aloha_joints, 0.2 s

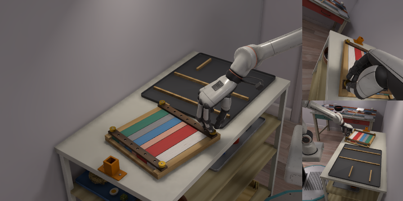R joints -9 -16 135 28 38 -69, 469 162 79, 2 2 -100, 75 66 3, 7, tips 21 52 176, 33 81 178, 9 81 178, -14 57 94, -30 55 84. Torso joints 379. Base. Camera 140 1529 1132, 33 -77 -55, -93 -36 -4
[-0.162, -0.274, 2.349, 0.497, 0.661, -1.207, 0.05, 0.021, 0.052, 0.176, 0.033, 0.081, 0.178, 0.009, 0.081, 0.178, -0.014, 0.057, 0.094, -0.030, 0.055, 0.084, 0.379, 0.000, 0.000, 0.000]

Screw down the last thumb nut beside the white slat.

[-0.100, -0.203, 2.288, 0.560, 0.838, -1.561, 0.06, 0.021, 0.052, 0.176, 0.033, 0.081, 0.178, 0.009, 0.080, 0.177, -0.014, 0.057, 0.093, -0.030, 0.055, 0.085, 0.378, 0.000, 0.000, 0.000]
